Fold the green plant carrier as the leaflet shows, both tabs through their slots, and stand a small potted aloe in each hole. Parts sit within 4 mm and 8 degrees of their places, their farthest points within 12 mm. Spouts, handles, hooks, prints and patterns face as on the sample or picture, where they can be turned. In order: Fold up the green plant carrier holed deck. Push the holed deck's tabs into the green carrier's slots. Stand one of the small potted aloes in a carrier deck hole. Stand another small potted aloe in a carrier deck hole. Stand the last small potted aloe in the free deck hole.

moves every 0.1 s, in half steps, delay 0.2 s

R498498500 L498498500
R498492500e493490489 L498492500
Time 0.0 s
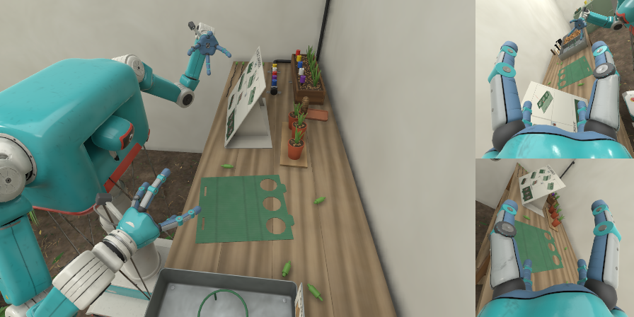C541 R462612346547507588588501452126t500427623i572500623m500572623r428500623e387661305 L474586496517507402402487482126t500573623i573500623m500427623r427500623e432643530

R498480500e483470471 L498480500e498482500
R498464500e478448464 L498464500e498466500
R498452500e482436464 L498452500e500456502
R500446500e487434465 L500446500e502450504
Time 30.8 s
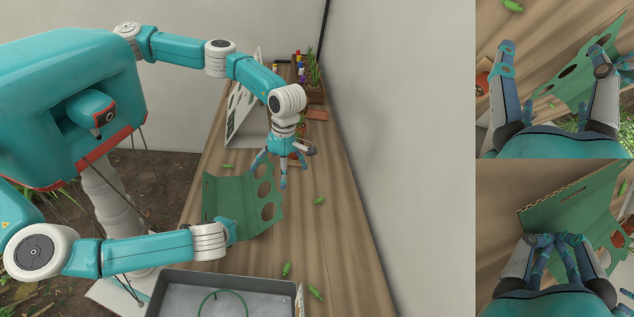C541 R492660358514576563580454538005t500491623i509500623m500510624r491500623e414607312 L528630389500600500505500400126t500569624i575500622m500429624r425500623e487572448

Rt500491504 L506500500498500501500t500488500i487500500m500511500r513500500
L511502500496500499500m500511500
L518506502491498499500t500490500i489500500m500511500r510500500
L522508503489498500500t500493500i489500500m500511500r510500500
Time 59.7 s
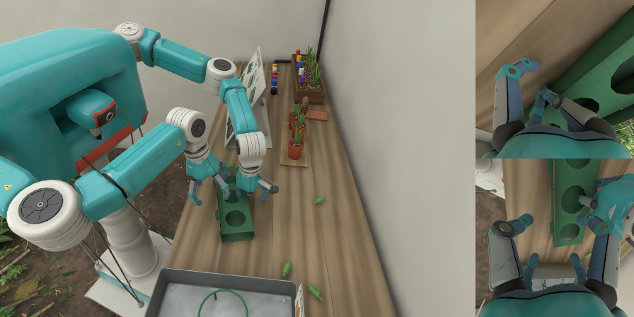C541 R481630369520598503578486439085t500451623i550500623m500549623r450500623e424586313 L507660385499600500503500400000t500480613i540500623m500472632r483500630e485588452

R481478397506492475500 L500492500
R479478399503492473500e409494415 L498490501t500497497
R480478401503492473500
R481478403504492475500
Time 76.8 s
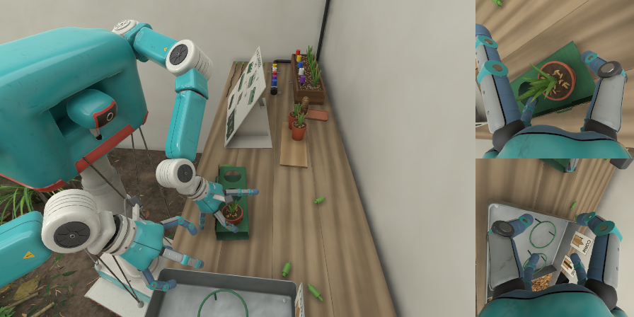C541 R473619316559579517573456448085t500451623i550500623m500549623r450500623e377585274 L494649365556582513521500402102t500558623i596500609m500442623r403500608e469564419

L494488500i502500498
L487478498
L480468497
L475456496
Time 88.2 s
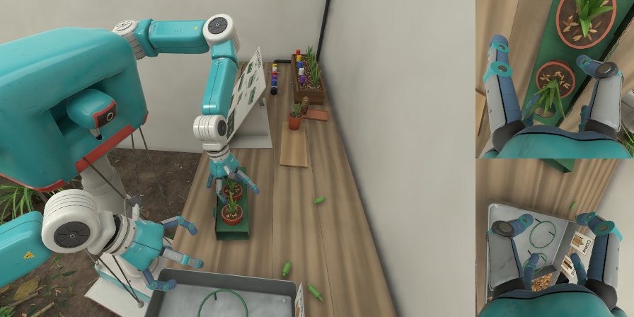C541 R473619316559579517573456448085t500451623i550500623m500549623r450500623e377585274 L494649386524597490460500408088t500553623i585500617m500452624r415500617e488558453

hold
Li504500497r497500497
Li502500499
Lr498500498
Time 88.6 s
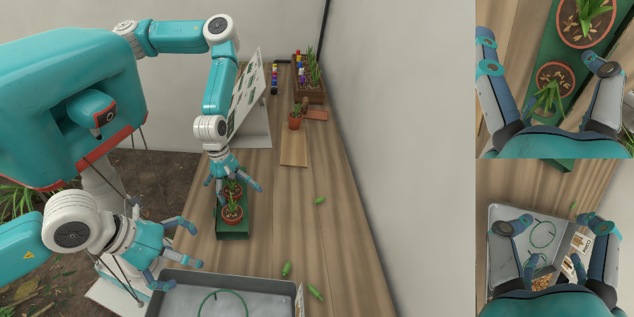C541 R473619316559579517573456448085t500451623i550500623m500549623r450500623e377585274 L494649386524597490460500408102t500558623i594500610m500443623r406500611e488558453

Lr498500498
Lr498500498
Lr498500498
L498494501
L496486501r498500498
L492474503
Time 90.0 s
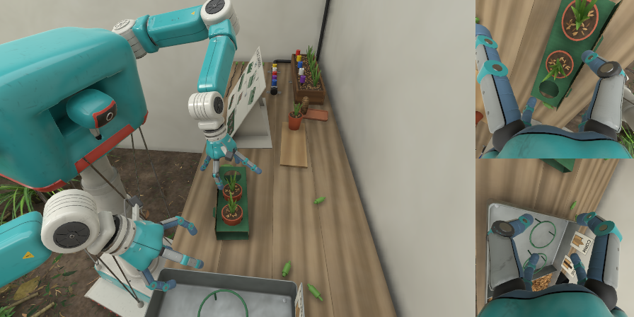C541 R473619316559579517573456448085t500451623i550500623m500549623r450500623e377585274 L494633390524597490462500408102t500558623i596500609m500442623r408500612e488546459

L578488560500478500500
L581492561500478500500
L583494562500478500500
L584494564500480500500e500502536
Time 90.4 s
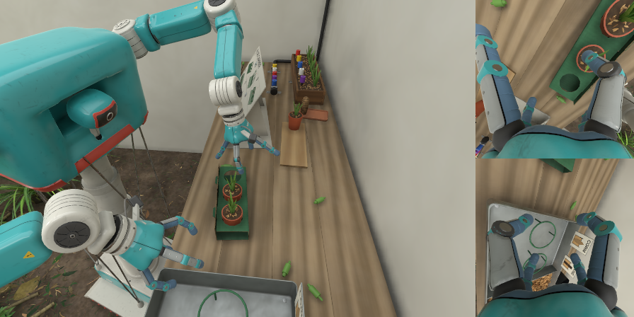C541 R473619316559579517573456448085t500451623i550500623m500549623r450500623e377585274 L508628401525597493474500403102t500558623i596500609m500442623r408500612e489545470

L581494563500480500500
L581492561499478498500
L582492565502478499500
L580492565500480500500
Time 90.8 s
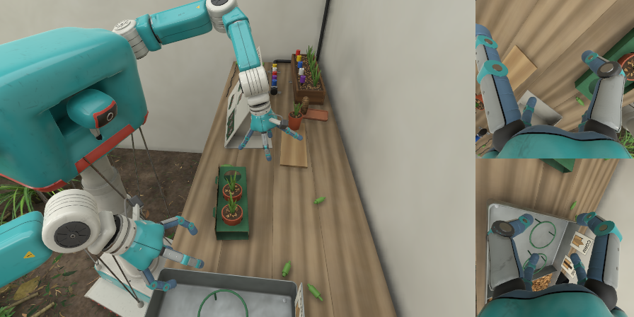C541 R473619316559579517573456448085t500451623i550500623m500549623r450500623e377585274 L526628414525597497490500401102t500558623i596500609m500442623r408500612e489546478

L572494566499480498500
L561496572499478498500
L548496583500478500500
L532498591500480500500
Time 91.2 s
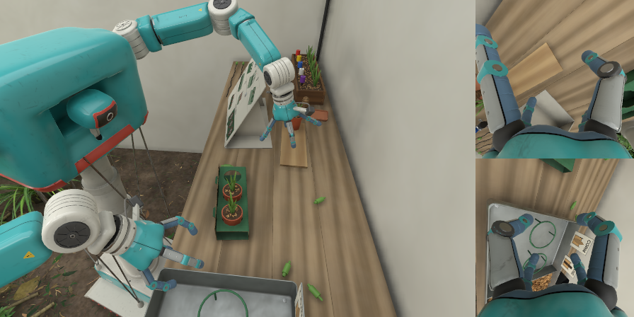C541 R473619316559579517573456448085t500451623i550500623m500549623r450500623e377585274 L544627429526597501506500400102t500558623i596500609m500442623r408500612e489549483

L517500598500478500500
L509502603502478499500
L507502604501478497500e483494555
L507502604499480498500e482492551
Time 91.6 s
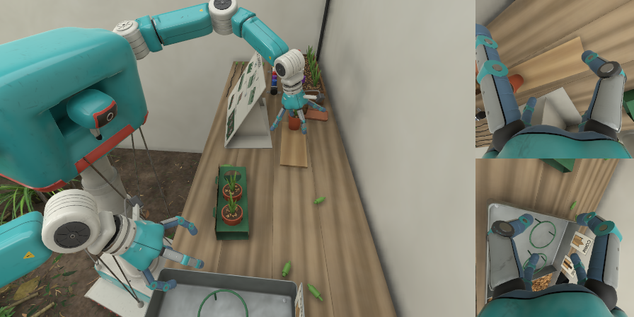C541 R473619316559579517573456448085t500451623i550500623m500549623r450500623e377585274 L551627448525597505522500402102t500558623i596500609m500442623r408500612e488551492

L507500604500480500500
L507500597500480500500
L505502587500482500500
L504500566500486500500
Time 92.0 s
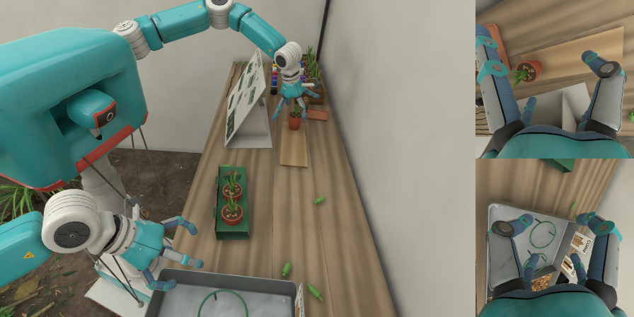C541 R473619316559579517573456448085t500451623i550500623m500549623r450500623e377585274 L553628471524597510537500407102t500558623i596500609m500442623r408500612e484550504

L501500546500490500500
L500498525
L500496511500498500500
hold
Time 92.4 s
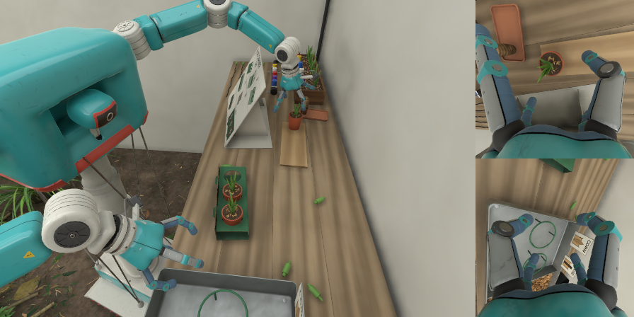C541 R473619316559579517573456448085t500451623i550500623m500549623r450500623e377585274 L554629485523597512547500412102t500558623i596500609m500442623r408500612e481551510

hold
L501508502t500496500m500504500
L503522503t500488500m500512500
L506538506
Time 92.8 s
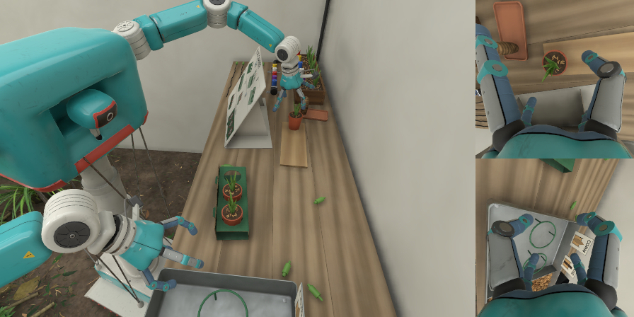C541 R473619316559579517573456448085t500451623i550500623m500549623r450500623e377585274 L554629487523597512548500412102t500558623i596500609m500442623r408500612e481551511

L511548507t500491500m500512500
L511552507m500512500
L511548507t500497500m500512500
L508540506502500499500t500496500m500512500
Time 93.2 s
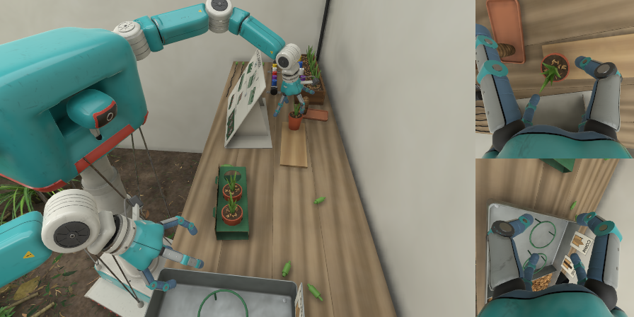C541 R473619316559579517573456448085t500451623i550500623m500549623r450500623e377585274 L556637488522597512548500412080t500547623i596500609m500454623r408500612e483555509

L506528504t500492500m500505500
L503516503t500488500m500505500
L501506502t500498499m500504499
Lt500495498i499500501m500512497r497500498
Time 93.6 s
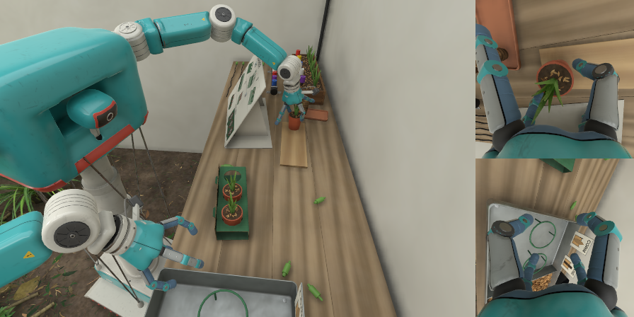C541 R473619316559579517573456448085t500451623i550500623m500549623r450500623e377585274 L558646489522597513548501412062t500542623i596500609m500466623r408500612e485562506

Lt500491497i496500503m500520494r500500499
Lt500486496i494500505m500522492r503500502
Lm500520493r505500504
Lt500485496i495500504r505500504
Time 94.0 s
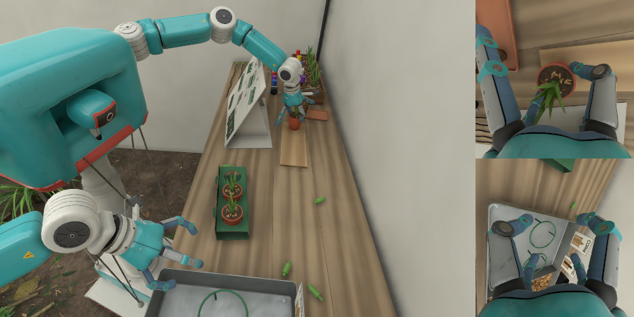C541 R473619316559579517573456448085t500451623i550500623m500549623r450500623e377585274 L559648489523597513548501412055t500538623i595500610m500470623r407500611e485563505

Li495500504r506500504
Li494500504r506500504
Lr506500504
Lr506500503
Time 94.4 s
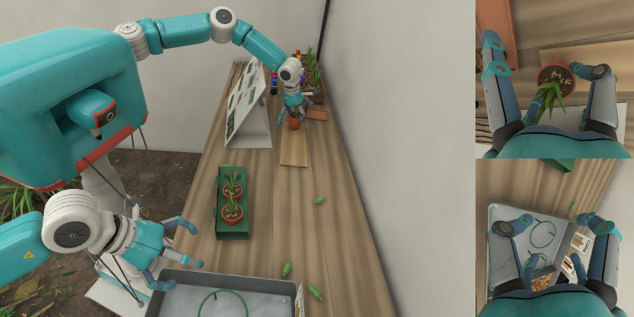C541 R473619316559579517573456448085t500451623i550500623m500549623r450500623e377585274 L559648489523597513548501412054t500537623i589500615m500470623r413500616e485563505

Li496500502
Li496500503r503500502
L498492501i495500503r504500502
L499486498
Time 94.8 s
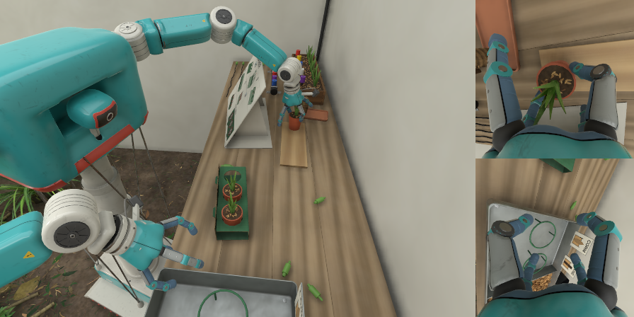C541 R473619316559579517573456448085t500451623i550500623m500549623r450500623e377585274 L559648489523597513548501412054t500537623i584500618m500470623r420500620e485563505

L497476492500502500500i501500499r502500501
L496468482500504500500i501500499r501500500
L493460468500508500500i500500499r501500500
L490454455500512500500i498500501
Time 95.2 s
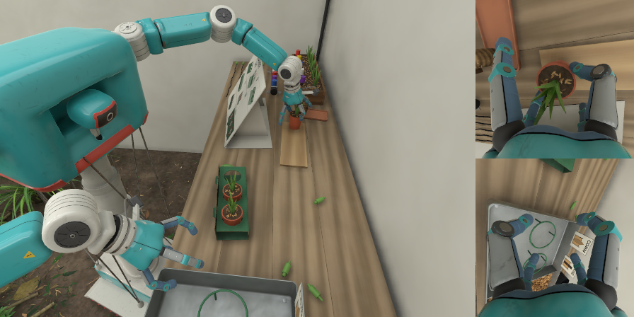C541 R473619316559579517573456448085t500451623i550500623m500549623r450500623e377585274 L558645489523597513547501412054t500537623i579500621m500470623r423500621e485561506

L488454441499516498500i497500501r501500500
L486460431500518500500i496500502e503470480
L487470420498520501500
L485478410498520501500
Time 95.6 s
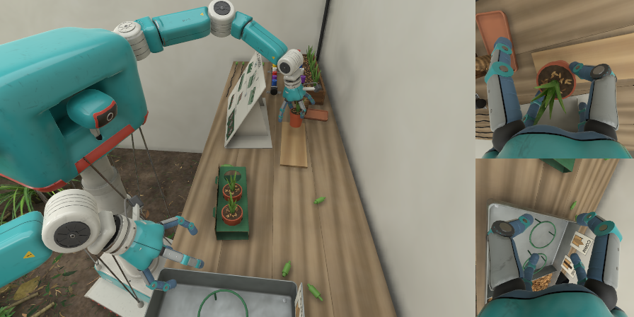C541 R473619316559579517573456448085t500451623i550500623m500549623r450500623e377585274 L557637479524596511540500408054t500537623i579500620m500470623r424500622e485556505

L484488406500520500500
L484492400500522500500
L481496398500522500500
L478496402500522500500
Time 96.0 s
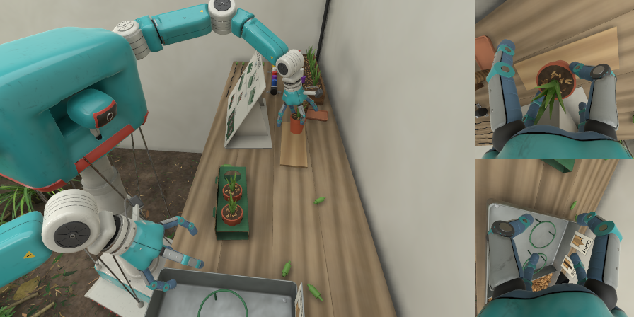C541 R473619316559579517573456448085t500451623i550500623m500549623r450500623e377585274 L554633460525597507525500403054t500537623i576500622m500470623r425500622e487553497

L469496411500522500500
L457496420499522498500
L438494431499522498500
L423494442498522501500e495474493
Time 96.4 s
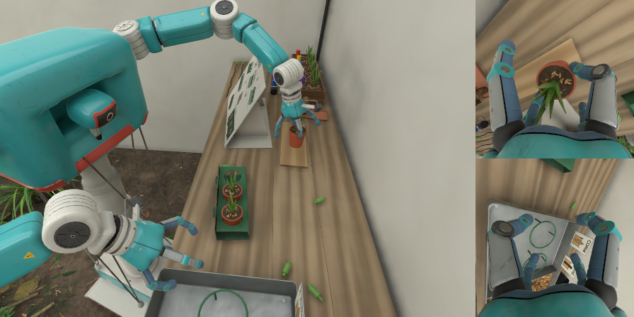C541 R473619316559579517573456448085t500451623i550500623m500549623r450500623e377585274 L550633439525597503509501400054t500537623i576500622m500470623r425500622e490553487

L411494451498522501500e495472498
L406494457500522500500
L405496459500522500500
L408496460500522500500
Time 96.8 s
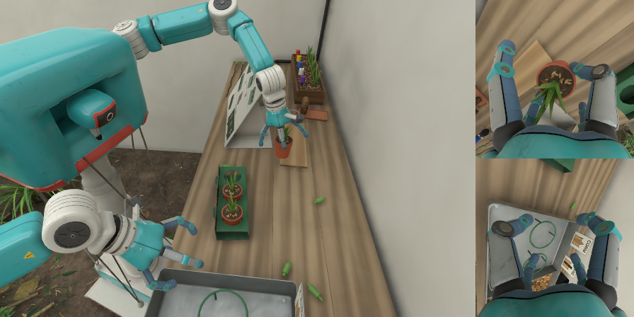C541 R473619316559579517573456448085t500451623i550500623m500549623r450500623e377585274 L534632425526596498492500400054t500537623i576500622m500470623r425500622e489549485

L412500461501520502500
L417502463501518502500
L425506467500516500500
L432508471500516500500
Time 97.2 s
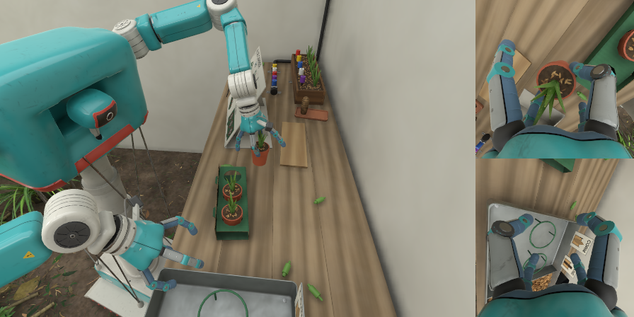C541 R473619316559579517573456448085t500451623i550500623m500549623r450500623e377585274 L514632416525597494476500403054t500537623i576500622m500470623r425500622e489546482

L442508474500514500500
L450506479498512501500e500498475
L463502485498508501500
L476500492500506500500
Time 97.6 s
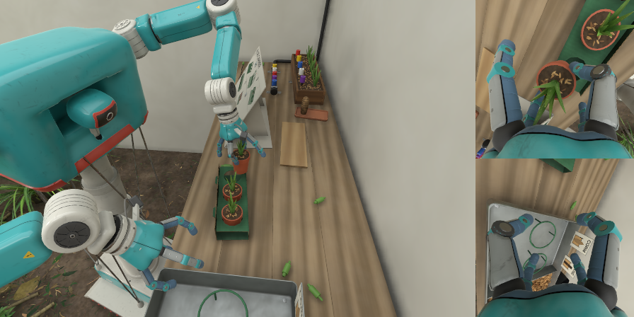C541 R473619316559579517573456448085t500451623i550500623m500549623r450500623e377585274 L500634409525596491465500407054t500537623i575500622m500470623r425500622e489546477

L488498496
L496498499
hold
hold
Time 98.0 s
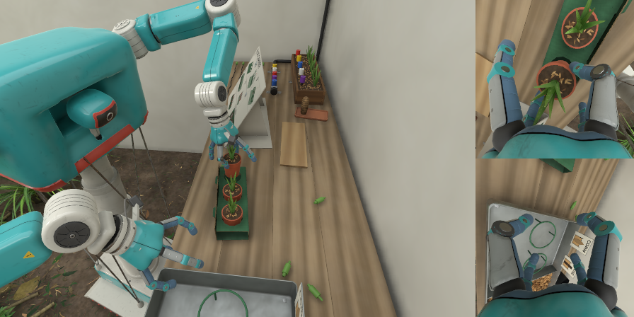C541 R473619316559579517573456448085t500451623i550500623m500549623r450500623e377585274 L494635407524597489460500408054t500537623i575500622m500470623r425500622e489545474

L499502503
L501510504
L502522506
L499534504
L499538503
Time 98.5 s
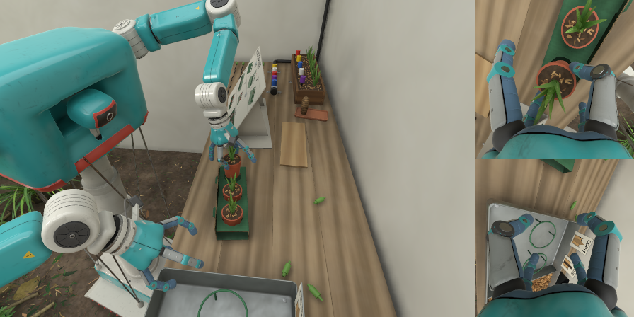C541 R473619316559579517573456448085t500451623i550500623m500549623r450500623e377585274 L495637407524597489460500408054t500537623i575500622m500470623r425500622e489546474

L498538501
L498530501
L498522501
L498510501
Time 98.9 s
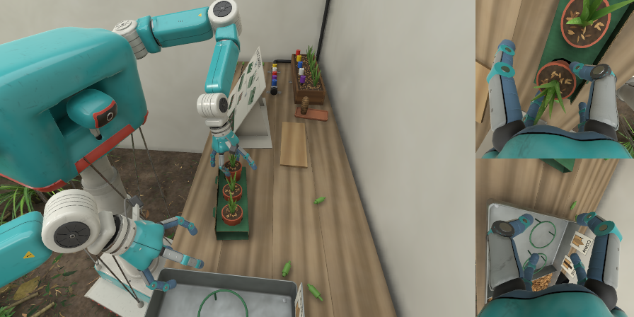C541 R473619316559579517573456448085t500451623i550500623m500549623r450500623e377585274 L495645407524597489460500408054t500537623i575500622m500470623r425500622e490552473

L498506501
hold
hold
hold
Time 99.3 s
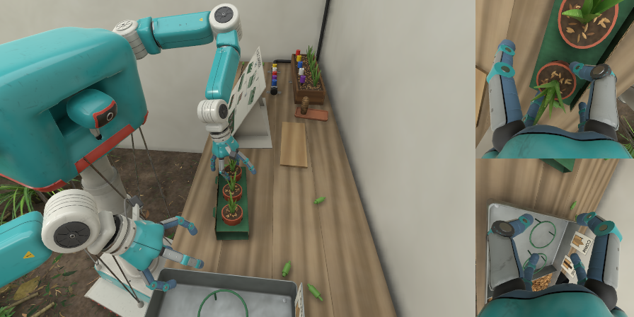C541 R473619316559579517573456448085t500451623i550500623m500549623r450500623e377585274 L495649407524597489460500408054t500537623i575500622m500470623r425500622e491555472

Lt500493498m500510497
Lt500501500m500501500
Lt500502500m500499500
Lt500502500m500497500
L498498501t500503500m500496500
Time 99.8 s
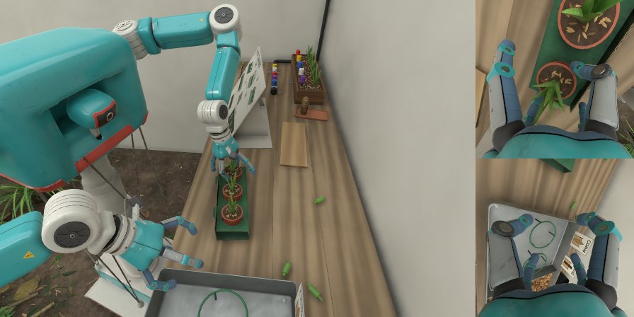C541 R473619316559579517573456448085t500451623i550500623m500549623r450500623e377585274 L495649407524597489460500408056t500539623i575500622m500470623r425500622e491555472

Lt500507500i506500497m500488500r494500497
Lt500515500i512500494m500481500r489500494
Lt500518500i516500490m500477500r485500491
Lt500512500i514500490r488500493
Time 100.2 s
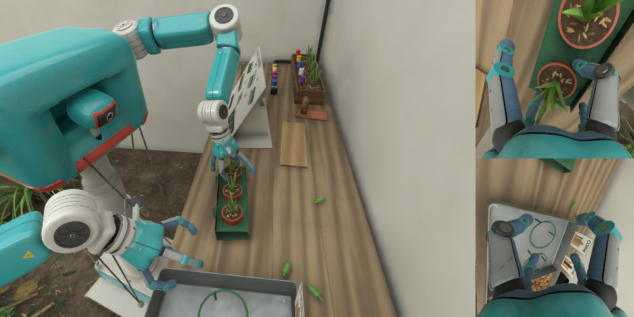C541 R473619316559579517573456448085t500451623i550500623m500549623r450500623e377585274 L495649407524597489460500408068t500544623i578500621m500463623r422500621e491555472

Lt500504500r492500495
Li506500495r494500495
Lr495500496
hold
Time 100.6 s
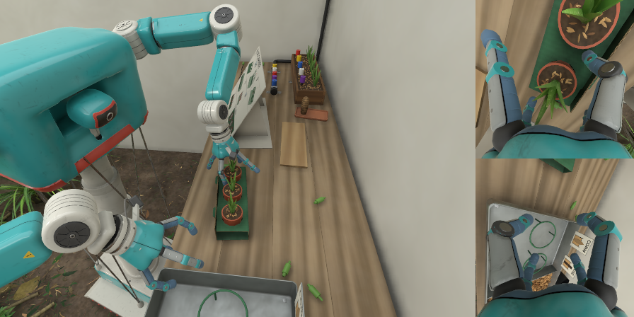C541 R473619316559579517573456448085t500451623i550500623m500549623r450500623e377585274 L495649407524597489460500408101t500558623i590500614m500443623r408500612e491555472

Li505500495
Li503500497
Li503500497
Li502500498
Li502500498
L499492503
L497486503i502500498
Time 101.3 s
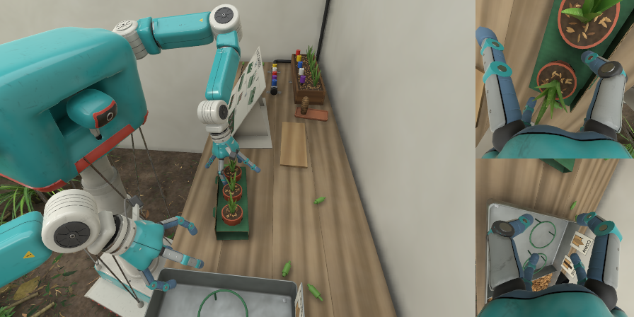C541 R473619316559579517573456448085t500451623i550500623m500549623r450500623e377585274 L495649407524597489460500408101t500557623i593500612m500442623r404500609e491555472

L492476503i502500498
L491466503i502500498
L489454504e494466506
L487442505
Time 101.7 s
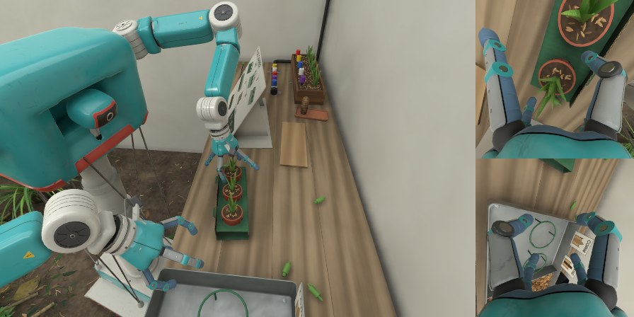C541 R473619316559579517573456448085t500451623i550500623m500549623r450500623e377585274 L494646408524597489460500408101t500557623i591500613m500442623r404500609e491553473

L487430507i504500497
L487420507
L491420503
L494426502i503500497
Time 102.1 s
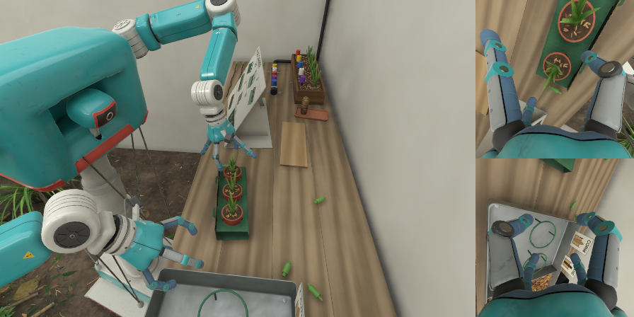C541 R473619316559579517573456448085t500451623i550500623m500549623r450500623e377585274 L492633409524596489460500408101t500557623i591500613m500442623r404500609e489545476

L496442501i503500497
L496460501i503500497e489476504
L498476501i502500498
hold
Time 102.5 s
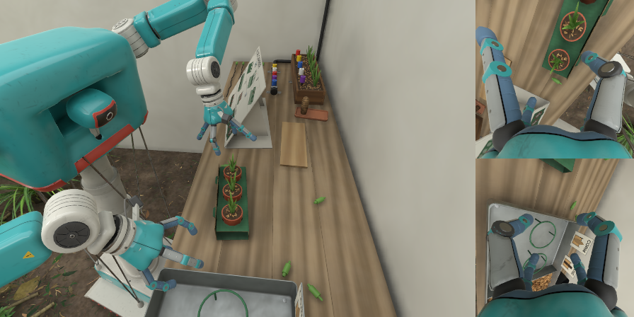C541 R473619316559579517573456448085t500451623i550500623m500549623r450500623e377585274 L491619409524596489460500408101t500557623i593500612m500442623r404500609e486537480

hold
Li502500498
L498498501i502500498
Li502500498
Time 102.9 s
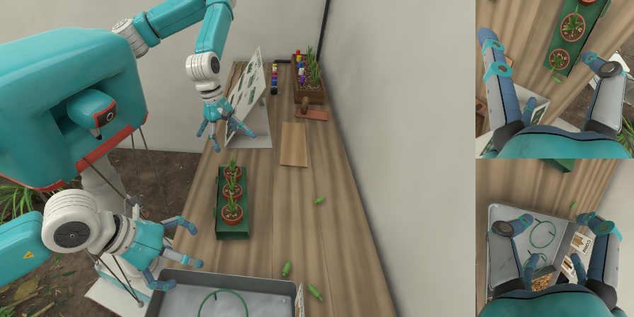C541 R473619316559579517573456448085t500451623i550500623m500549623r450500623e377585274 L491617409524597489460500408101t500557623i592500612m500442623r404500609e485534480

hold
hold
hold
hold
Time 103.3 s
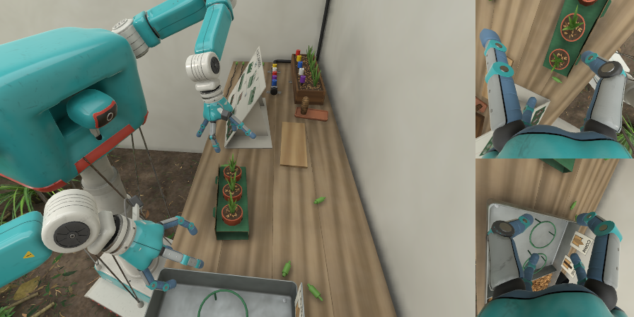C541 R473619316559579517573456448085t500451623i550500623m500549623r450500623e377585274 L491617409524597489460500408101t500557623i590500614m500442623r404500609e485534480

hold
hold
hold
hold
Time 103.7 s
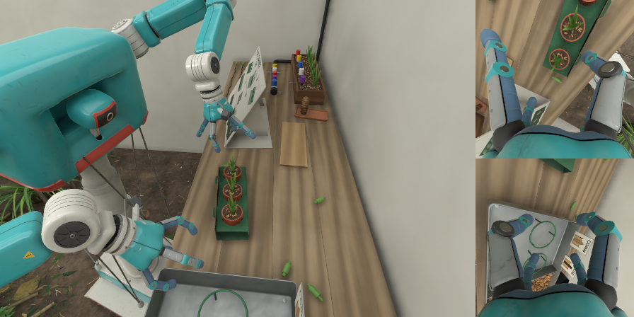C541 R473619316559579517573456448085t500451623i550500623m500549623r450500623e377585274 L491617409524597489460500408101t500557623i590500614m500442623r404500609e485534480

done
